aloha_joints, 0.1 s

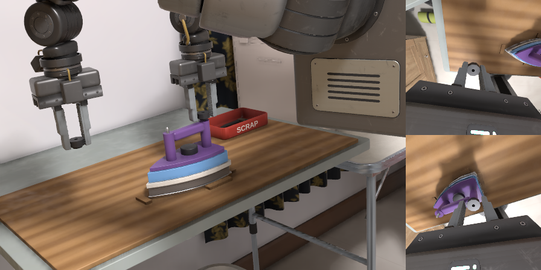R joints 120 -4 -129 104 -44 20 -144, 472 -27 931, 0 0 -100, -36 -93 0, 38. L joints 113 34 -117 104 -72 15 137, 525 267 961, 0 0 -100, -37 -93 0, 26. Torso joints 702. Base. Camera -222 796 1237, 62 -72 -31, -78 -62 -10
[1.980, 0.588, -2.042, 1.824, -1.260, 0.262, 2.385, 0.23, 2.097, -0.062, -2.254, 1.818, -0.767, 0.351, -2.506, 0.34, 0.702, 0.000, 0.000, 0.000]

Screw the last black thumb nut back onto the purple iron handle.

[1.980, 0.587, -2.042, 1.823, -1.260, 0.262, 2.385, 0.00, 2.096, -0.062, -2.255, 1.816, -0.765, 0.353, -2.518, 0.34, 0.702, 0.000, 0.000, 0.000]
